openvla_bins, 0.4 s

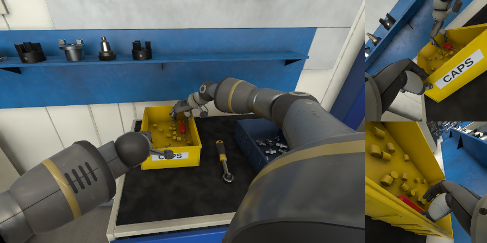R -10 -6 787, -5 62 78, -99 -14 4, 35, tips 13 16 104, 18 63 105, 3 63 105, -10 64 102, -23 65 92. L -110 97 567, -4 65 76, 11 76 -64, 0, tips 13 -33 104, 20 -44 106, 5 -44 105, -9 -36 47, -18 -35 42. Camera 1263, 0 -85 -53

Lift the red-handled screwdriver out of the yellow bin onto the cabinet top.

125 128 128 130 113 119 213 128 114 127 128 136 128 128 136 128 128 136 128 128 134 128 128 128 128 128 128 128 0 128 128 128 128 128 128 128 128 128 128 128 128 128 128 128
